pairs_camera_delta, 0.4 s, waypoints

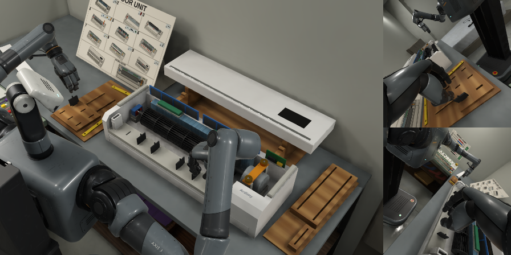R 28 134 1215, -5 68 73, -80 -47 38, 15, tips 16 31 123, 25 63 125, 6 62 124, -13 40 67. L -501 -166 1689, 14 77 62, -69 -37 62, 20, tips 17 -29 123, 25 -65 124, 6 -65 124, -13 -40 66. Base. Camera 1165, 0 -72 -69

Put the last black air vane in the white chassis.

R: position x=+0 y=+1 z=+0 grip=+1 thumb thumb_x=+0 thumb_y=-1 thumb_z=+0 index index_x=+0 index_y=+0 index_z=+0 middle middle_x=+0 middle_y=+1 middle_z=+0 ring ring_x=+0 ring_y=+0 ring_z=+0 | L: position x=-1 y=+42 z=+42 rotation rx=+1.0 ry=-2.5 rz=+1.5 grip=+1 thumb thumb_x=+0 thumb_y=+0 thumb_z=+0 index index_x=+0 index_y=+0 index_z=+0 middle middle_x=+0 middle_y=+0 middle_z=+0 ring ring_x=+0 ring_y=+0 ring_z=+0 | base forward=+0 left=+0 turn_left=+0.0
